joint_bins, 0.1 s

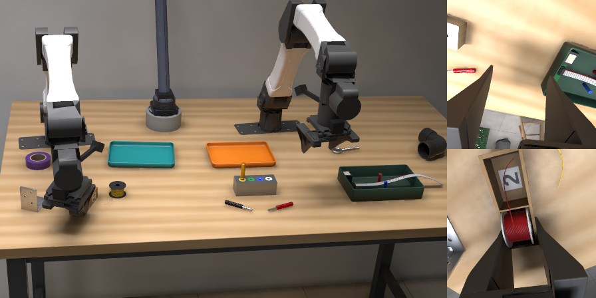R joints -1 35 83 66 87 27, 420 -280 15, -7 5 -100, 47 88 1, 32. L joints 1 27 73 82 92 4, 399 295 115, -3 3 -100, -4 100 3, 68. Camera 1869 -407 933, -84 27 -46, 27 96 7

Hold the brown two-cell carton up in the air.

128 126 126 131 128 127 104 133 125 131 126 128 128 190
